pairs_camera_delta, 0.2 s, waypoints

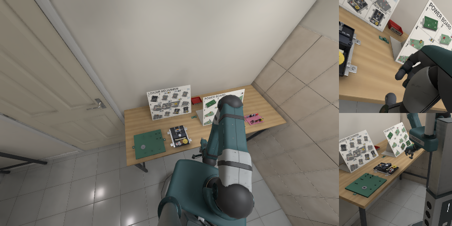R 250 264 904, 2 40 91, 22 -89 39, 17, tips 17 23 107, 18 67 108, 6 43 74. Base. Head 20 56. Camera 1004, 0 -55 -83

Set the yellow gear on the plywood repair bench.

position x=-64 y=-29 z=+35 rotation rx=-6.0 ry=-7.2 rz=-10.6 grip=-2 thumb thumb_x=+1 thumb_y=+3 thumb_z=+0 index index_x=+0 index_y=-2 index_z=+0 middle middle_x=+0 middle_y=+0 middle_z=+1 | base forward=+0 left=+0 turn_left=+0.0
